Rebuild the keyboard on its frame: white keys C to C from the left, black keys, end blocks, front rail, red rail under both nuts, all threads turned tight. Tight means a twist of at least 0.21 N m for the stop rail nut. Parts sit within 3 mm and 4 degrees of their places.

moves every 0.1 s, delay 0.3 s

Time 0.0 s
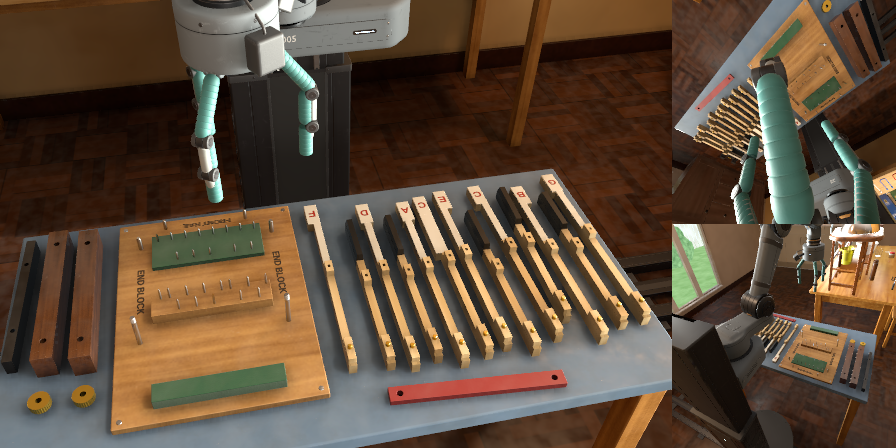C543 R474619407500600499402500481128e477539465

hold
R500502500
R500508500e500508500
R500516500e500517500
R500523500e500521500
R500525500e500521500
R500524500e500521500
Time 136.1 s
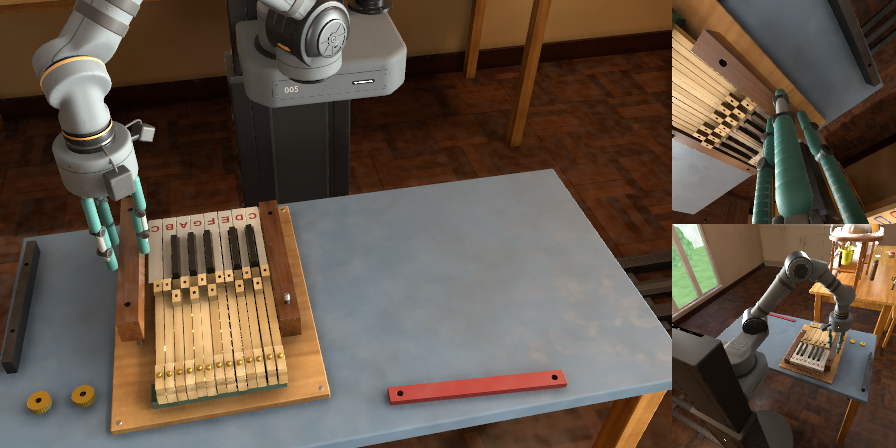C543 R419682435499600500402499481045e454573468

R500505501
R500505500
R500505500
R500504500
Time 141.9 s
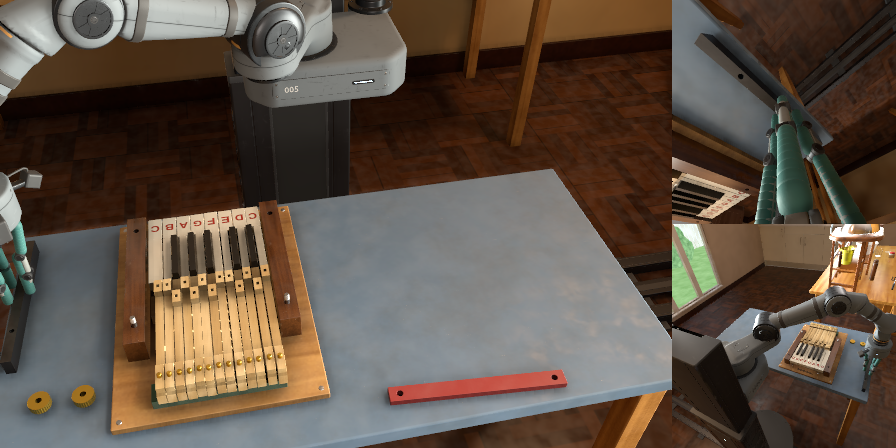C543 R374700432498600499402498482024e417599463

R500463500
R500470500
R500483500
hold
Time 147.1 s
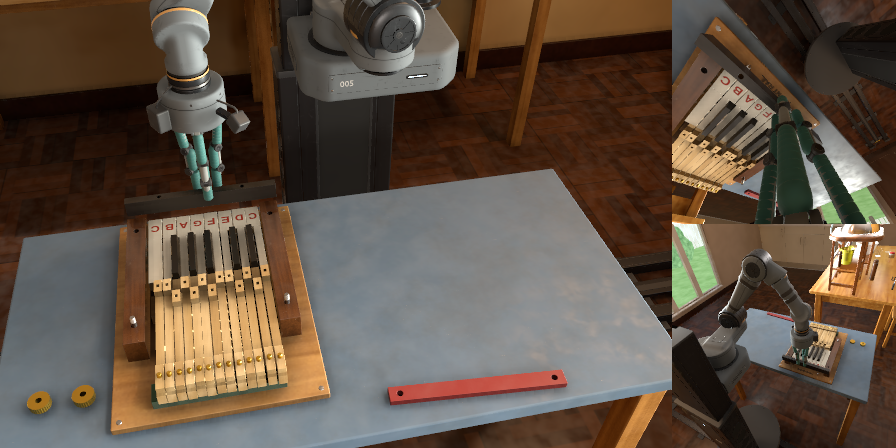C543 R445686477499600499481500598024e480567492

R499500499501500500500
R498501499502500500500
R498503500
R499505500
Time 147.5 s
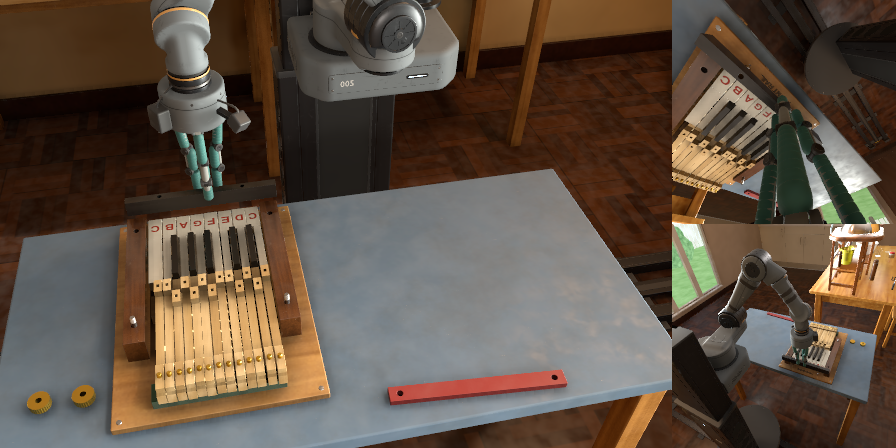C543 R445686477499600499481500598024e480567492

R500505500
R501505500
R500505500
R500506500
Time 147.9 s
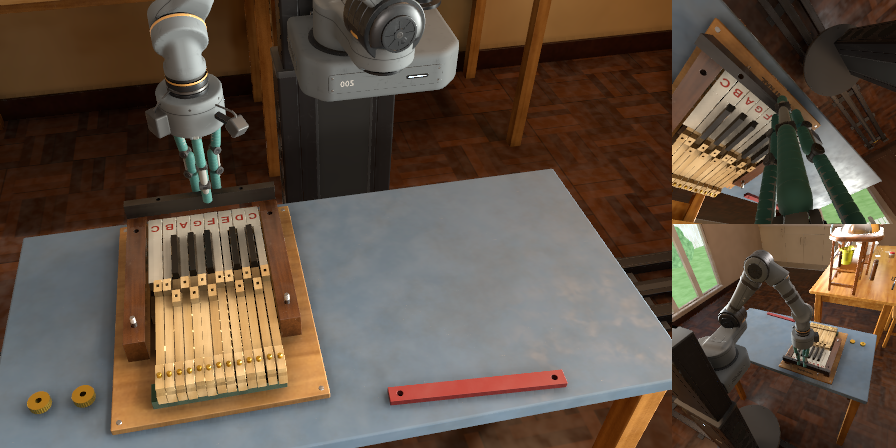C543 R444687477499600501481499598024e479568491

R500506500
R500505500
R500505500
R500505501
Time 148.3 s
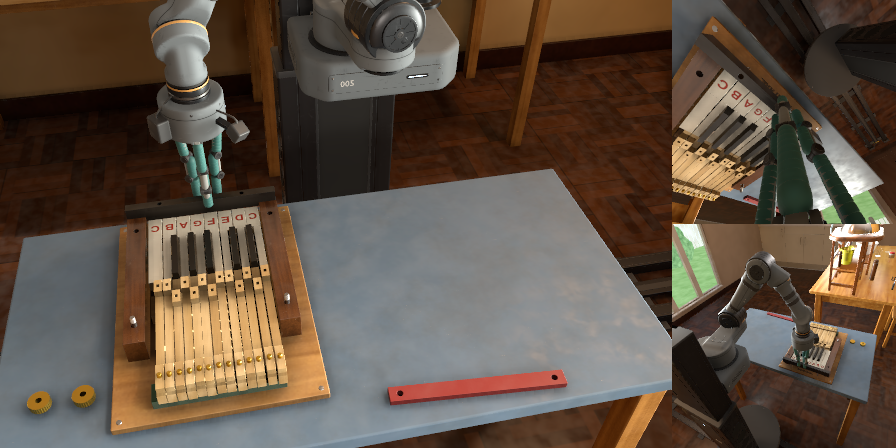C543 R444690477499600501481499598024e478570490

R500506501
R500506500
R500505500
R500505500
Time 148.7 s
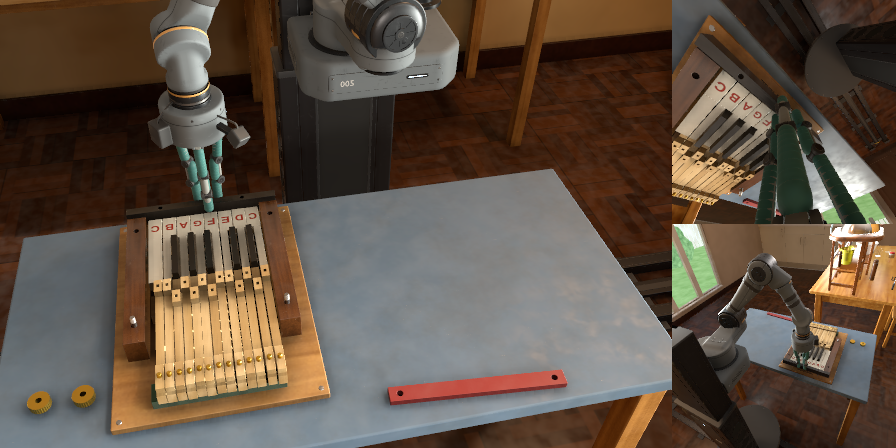C543 R444692477499600501481499598024e476571490

R500505500
R500505500500500500510
R500503500500500500506
hold
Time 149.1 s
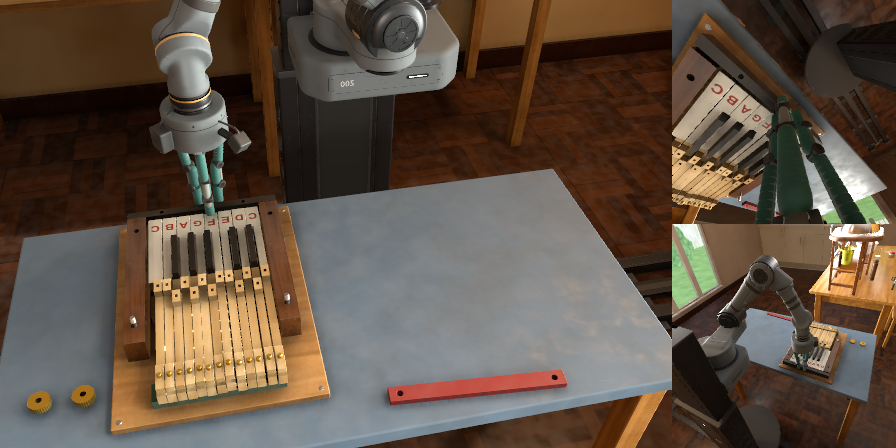C543 R444695477499600501481499598024e475572489

hold
hold
hold
R500487500
R502474498
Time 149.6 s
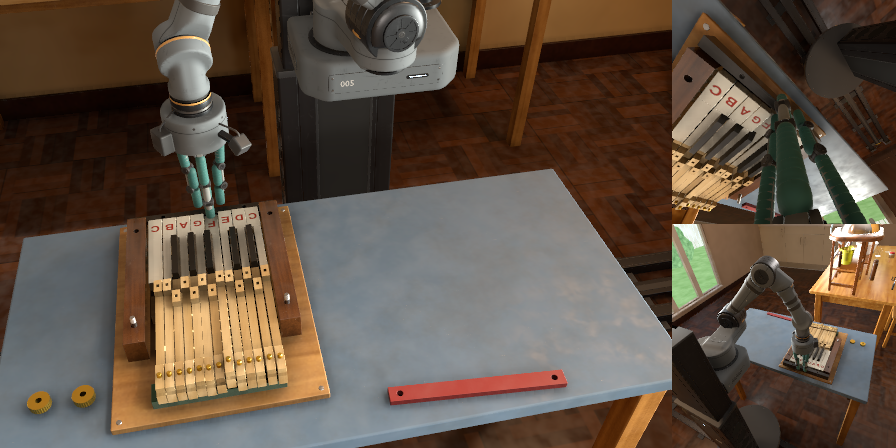C543 R444696477499600501481499598029e474573489

R514473489
R528479478500500500515
R538488470
R542496467500501500500
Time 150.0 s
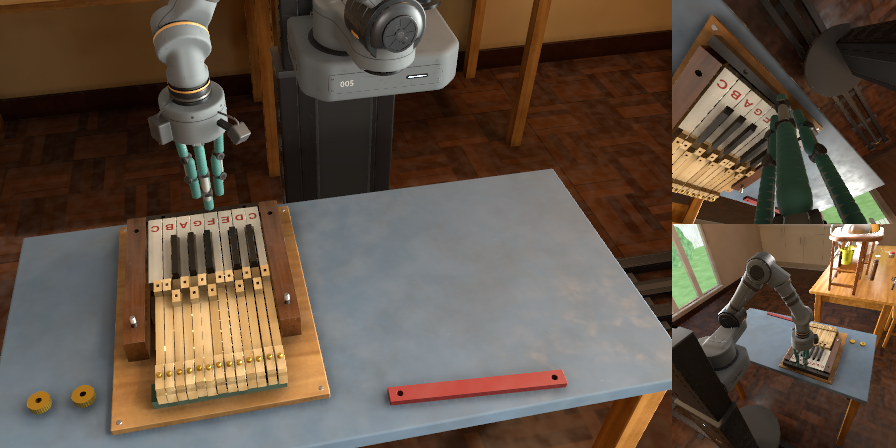C543 R445689476499600501481499598030e478570490

R544500467
R544500466
R544500466500501499500
R544501466
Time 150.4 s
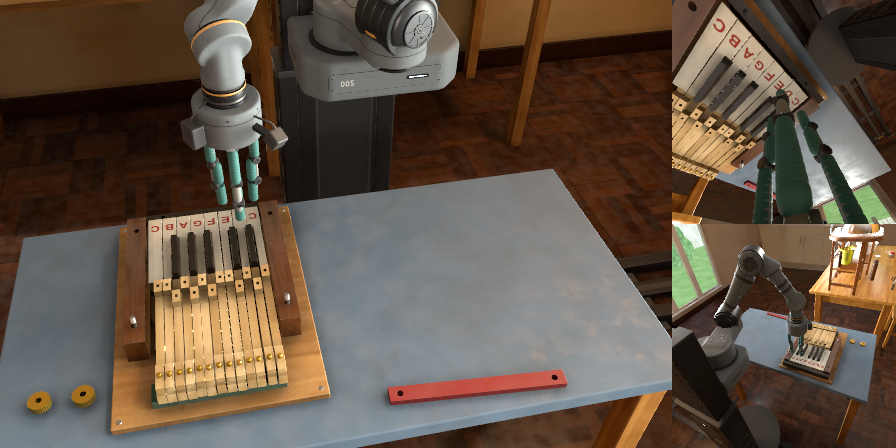C543 R462684463499600501482499598045e491566487

R543501466499501500500
R543500466
R543500466
R543500466499501499500
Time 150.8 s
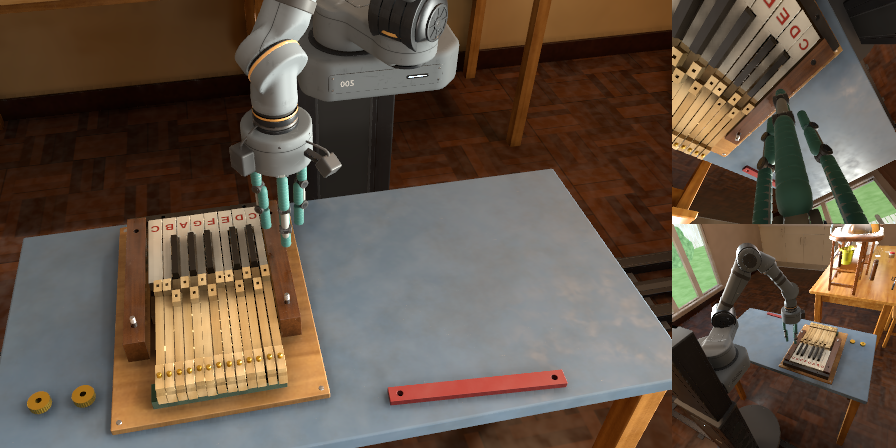C543 R479684450499600501483499599045e503567480

R543500466
R544501466499501500500
R544501466499501500500
R543500466
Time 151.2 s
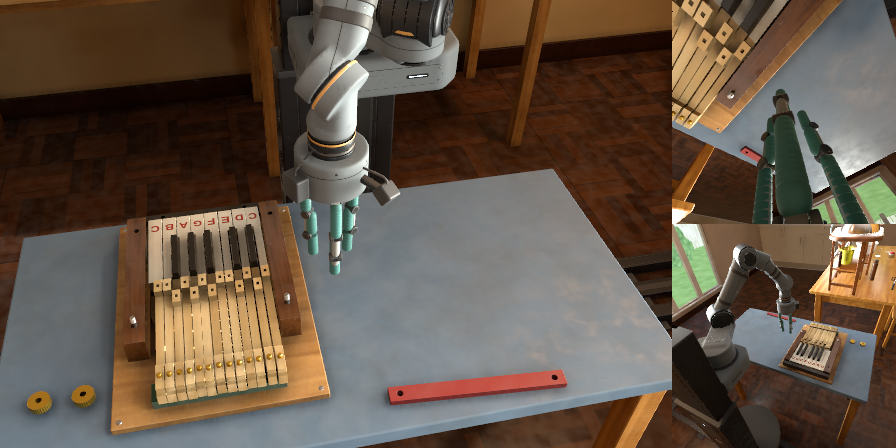C543 R501684434499600501485499599045e515570473

R543500466499501499500
R543500466
R543500466
R543501465499501499500
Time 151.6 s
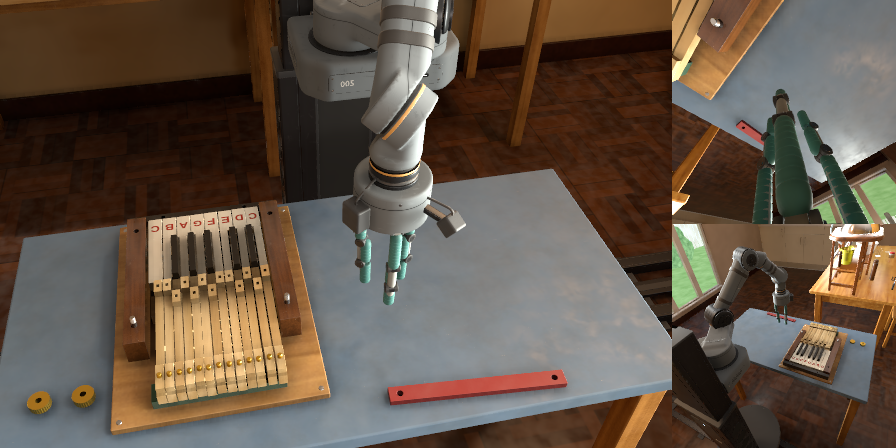C543 R520684419499600501486499599045e525575465

R542502466
R541505467
R533515473498500500500
R524524480
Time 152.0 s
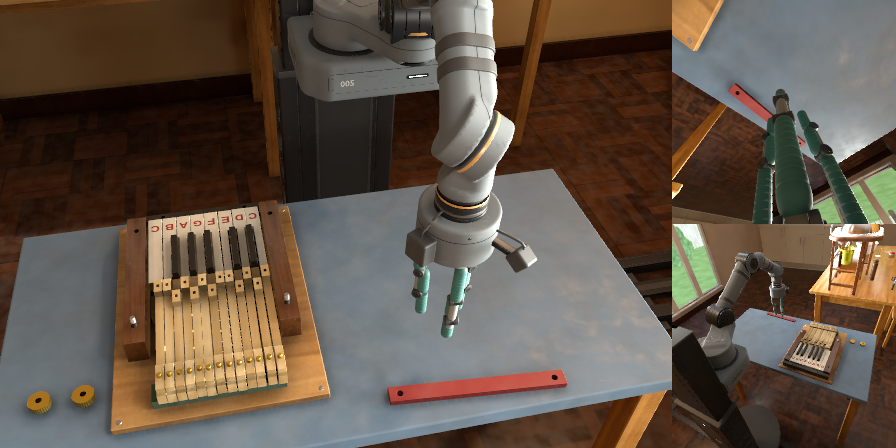C543 R539685404499600501488499599045e535584456

R512524488
R503520494
R499511498
R499504500499501499500
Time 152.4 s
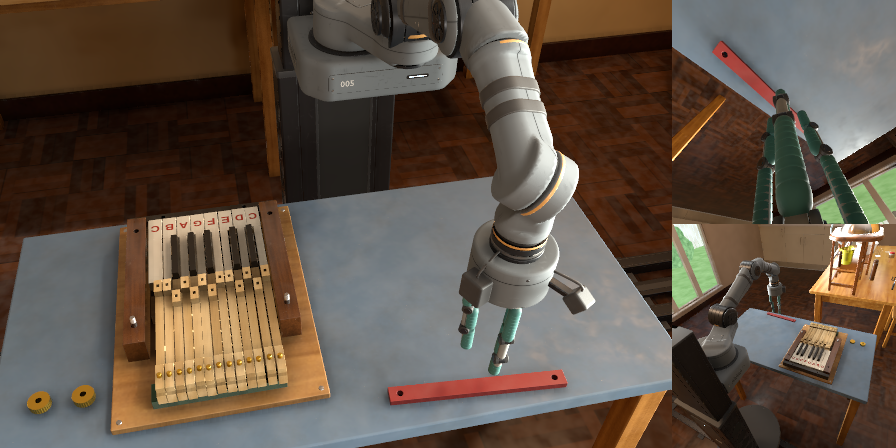C543 R553692394498600500488499599045e542597448

hold
hold
R499510498
R498519497
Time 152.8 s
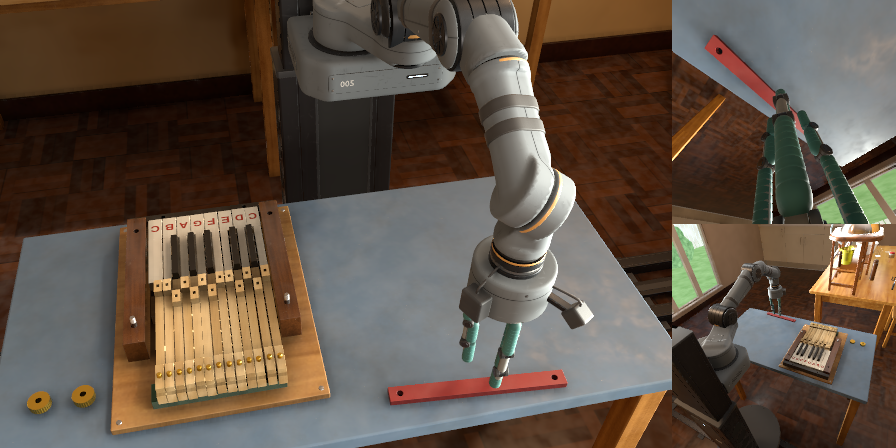C543 R553696393499600500489500599045e542601447

R498522497
R499518499
R500510500
hold
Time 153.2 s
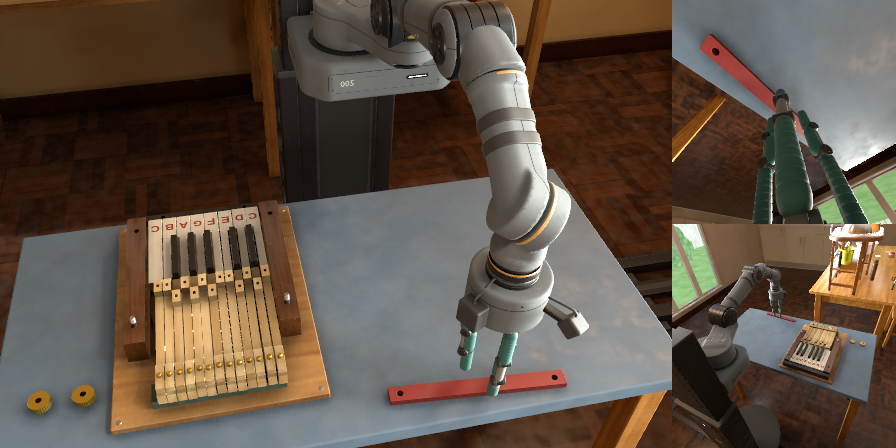C543 R553701392499600500489500599045e542603445

hold
R500500500499500500482
hold
hold
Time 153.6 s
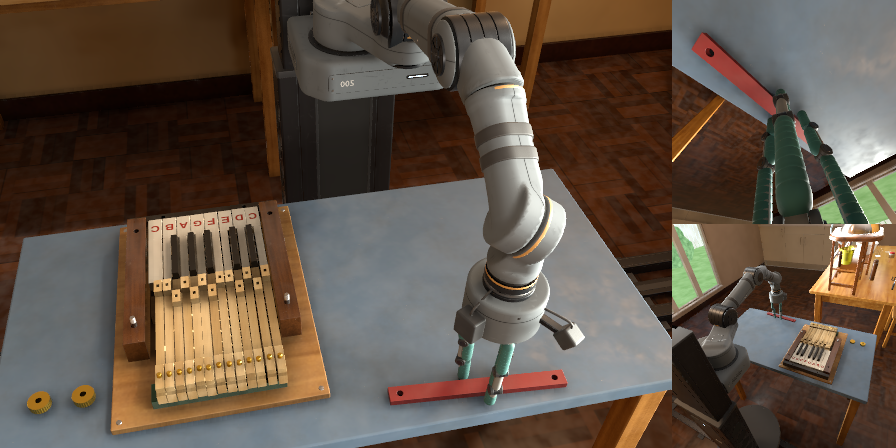C543 R553705392499600499489501599045e542606444

hold
hold
hold
hold
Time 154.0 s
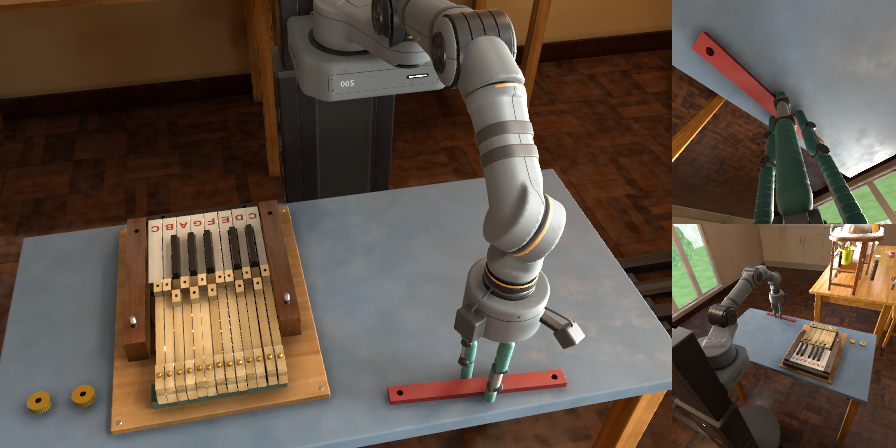C543 R553705392499600498489501599036e543606445

hold
R500488500e501496502
R500474500e501488507
R501462500e499480506
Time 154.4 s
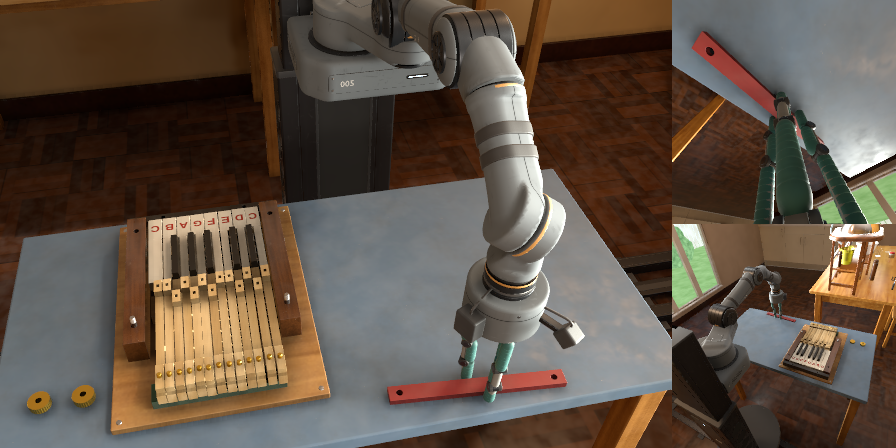C543 R553705392499600498489501599035e542606445

R500458500e497478504
R499461500e497482504
R500468500
R501483500
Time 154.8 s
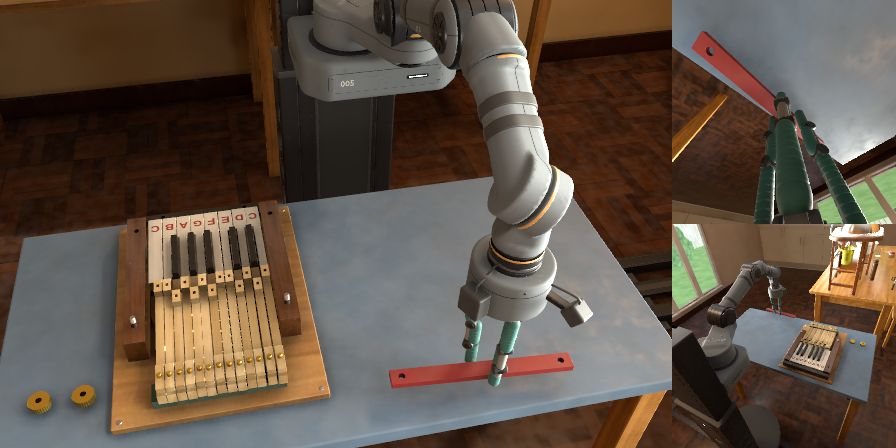C543 R553693392499600498489502599035e542601447

R500495500
hold
hold
B500499500
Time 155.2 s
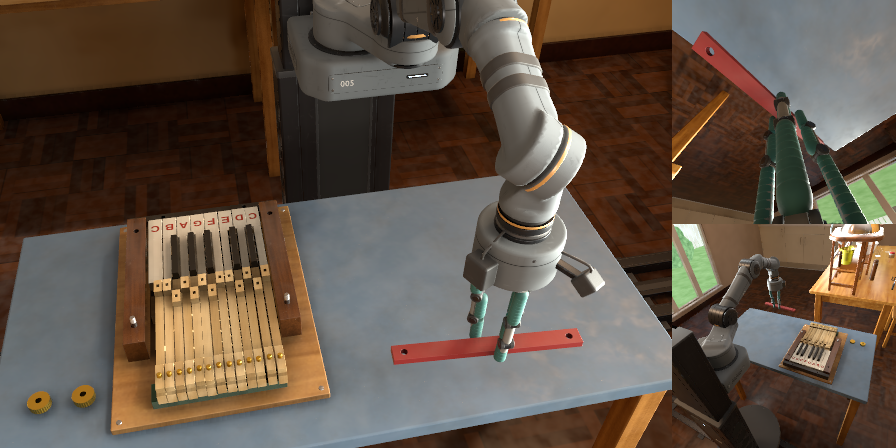C543 R553681392499600498489502599035e542594449

B500493500
B500483500
R498500500500500499500 B500471499
B500459499
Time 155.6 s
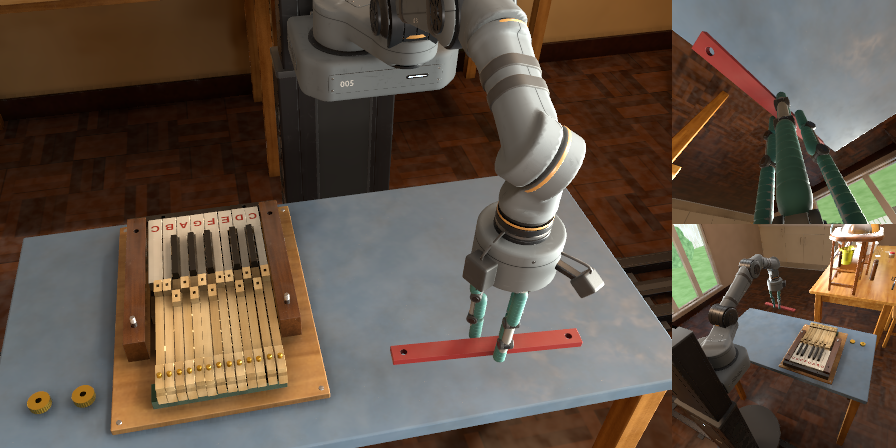C543 R552682392499600499489501599035e541594449

B500449499
B500443499
R500500500 B500438499
B501437499
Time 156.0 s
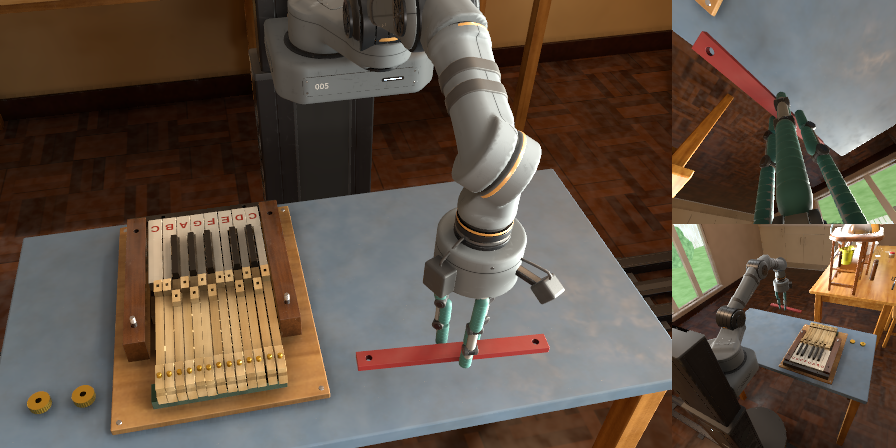C543 R538682390500600498489502599035e529594447

B501437499
B500440499
B500444499
B500452499
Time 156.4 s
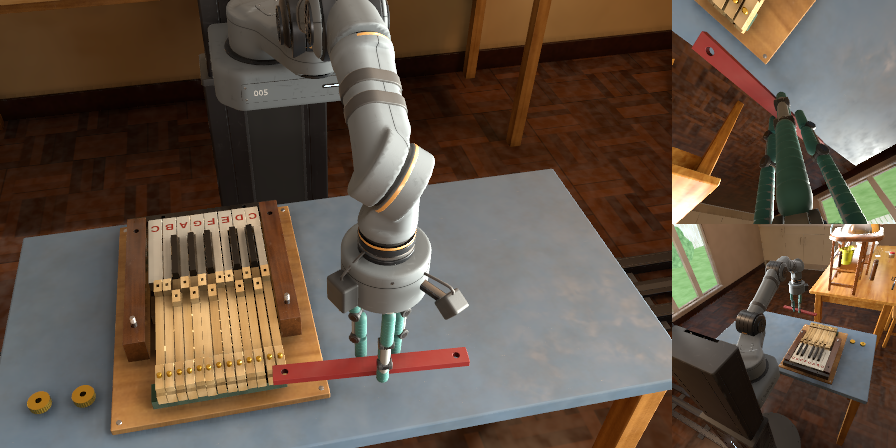C543 R514682385500600498489502599035e503594441

B501461499
B501471499
B500483500
hold
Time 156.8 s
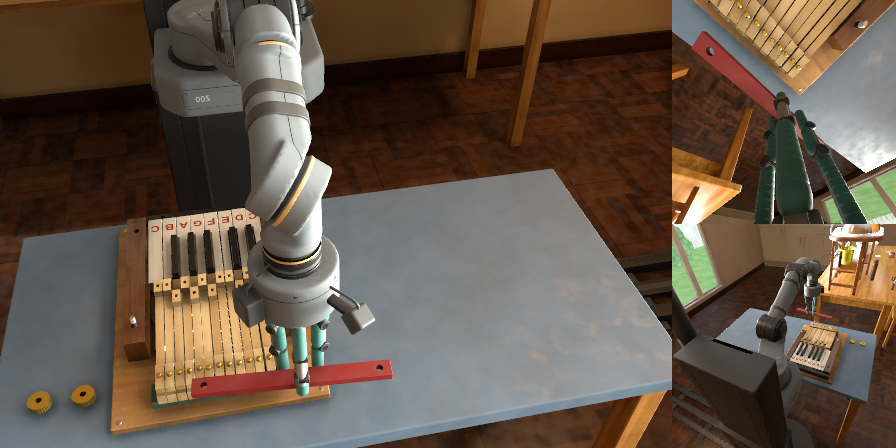C543 R486682380500600499490501599035e478594437

hold
R502500500500500501500
hold
hold
